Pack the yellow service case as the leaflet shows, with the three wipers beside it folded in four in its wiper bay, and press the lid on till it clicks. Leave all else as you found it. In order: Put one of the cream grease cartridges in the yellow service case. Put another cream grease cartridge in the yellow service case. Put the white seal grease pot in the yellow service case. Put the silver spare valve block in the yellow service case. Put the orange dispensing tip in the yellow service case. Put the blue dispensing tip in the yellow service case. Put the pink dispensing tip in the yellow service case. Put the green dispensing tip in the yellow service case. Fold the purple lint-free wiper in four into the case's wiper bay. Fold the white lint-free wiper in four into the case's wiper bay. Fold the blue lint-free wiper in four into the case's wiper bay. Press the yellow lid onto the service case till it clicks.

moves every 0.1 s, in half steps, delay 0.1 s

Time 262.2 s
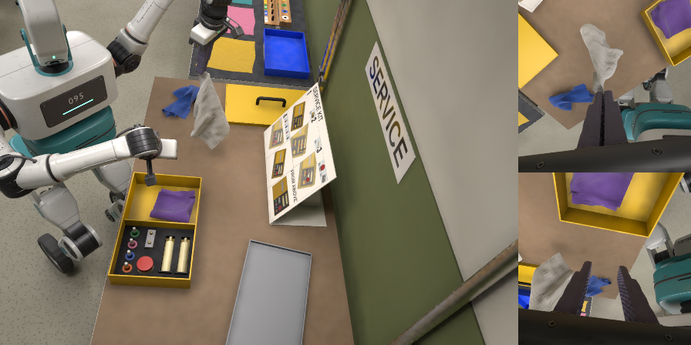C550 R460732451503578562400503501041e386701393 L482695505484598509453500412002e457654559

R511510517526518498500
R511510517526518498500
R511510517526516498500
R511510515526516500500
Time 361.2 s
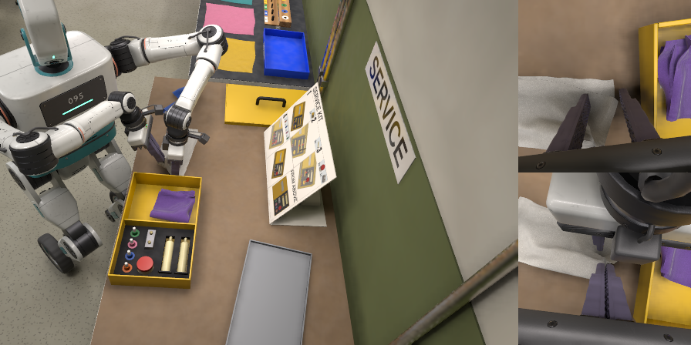C550 R454769477536593505504504400002e396692408 L466782473494600502503502400046e489692541

L499502506
L499502512500500500479
L499502512
L501502512500500500469
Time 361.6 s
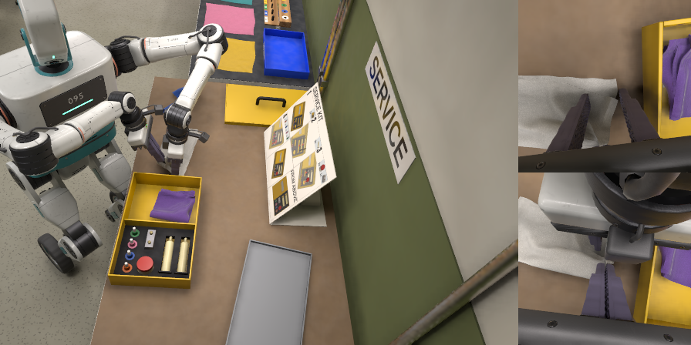C550 R454769477536593505504504400002e396692408 L465782475494600502503502400029e489693543

L501502512
L501502512500500500493
L501502512500500500493
L501504508
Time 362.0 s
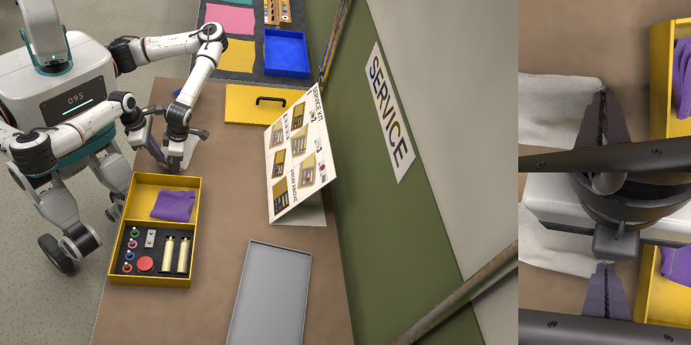C550 R454769477536593505504504400002e396692408 L465782477494600501503501400006e489693546

L499504506
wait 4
L500500500500500500500
hold
L500500500500500500495
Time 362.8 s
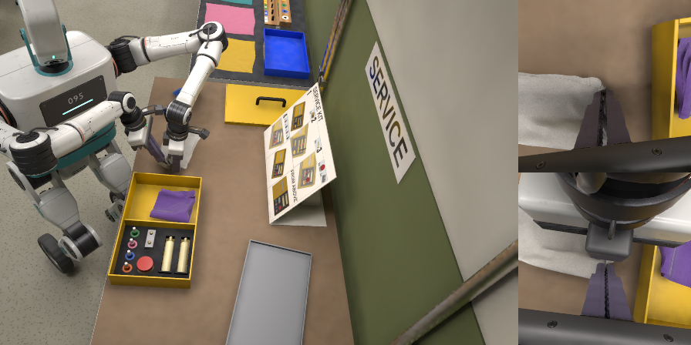C550 R454769477536593505504504400002e396692408 L465782478494600501503501400006e489693547

hold
L500502500500500500504
hold
L500500500500500500495
hold
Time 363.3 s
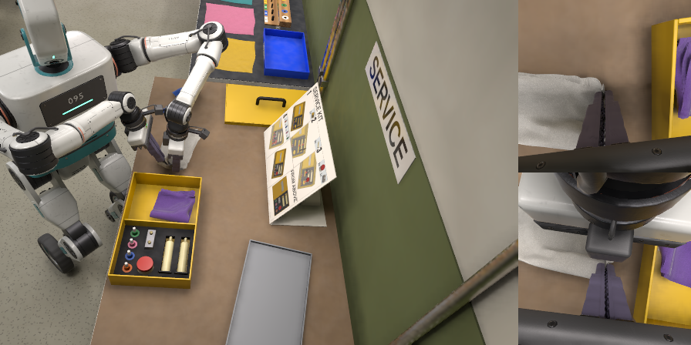C550 R454769477536593505504504400002e396692408 L465782478494600501503501400003e489693547

hold
hold
hold
hold
R500500500500500502500 L502500502
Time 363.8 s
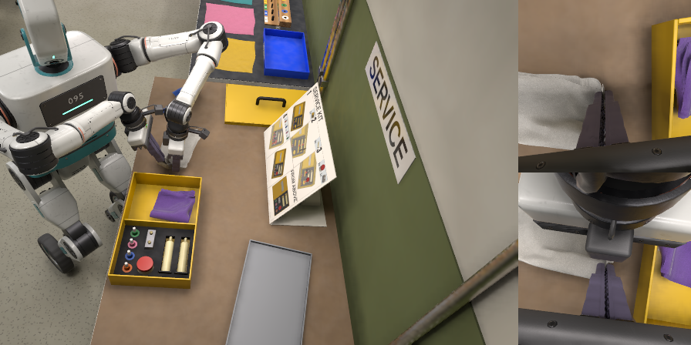C550 R454769477536593505504504400002e396692408 L465782478494600501503501400003e489693547

L503498506502500500500
R500498502500500504500 L507490507
R498498504499500506500 L510482503500500502500
R498498504499500508500 L510478501
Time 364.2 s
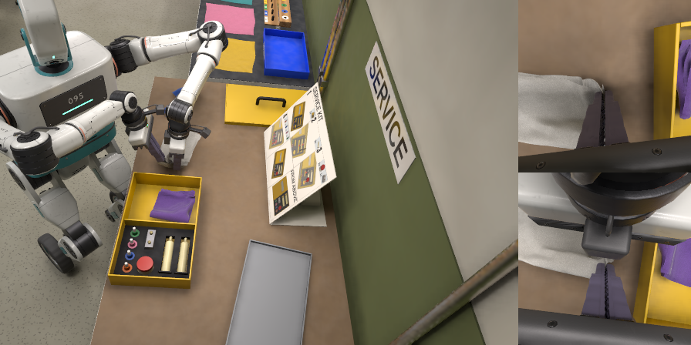C550 R453768477533594505504504400002e396692409 L467780479494600501503501400003e488693548

R500496504499500508500 L510480503500500502500
R500496504499500508500 L510478503500500502500
R499498506499500508500 L510478503500500504500
R497498506497500508500 L510478505502500504500
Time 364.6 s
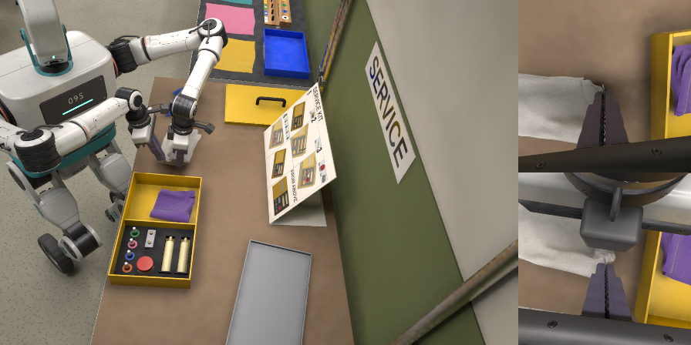C550 R454768478527596505503504400002e398692411 L469775479492600501503501400003e488692551

R497498506497500508500 L510478505502500504500
R498498504497500508500 L512478505500500504500
R496498504499500508500 L512480503
R496498504499500506500 L510486503500500502500
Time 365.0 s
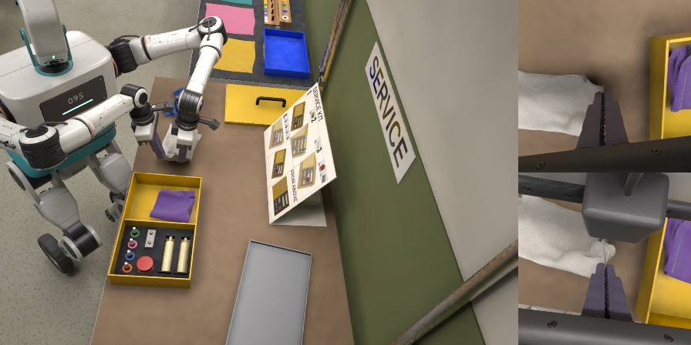C550 R454767479523597503503503400002e400692413 L470770480488599501503501400003e488692553

L508490501
R494502499498500504500
hold
hold
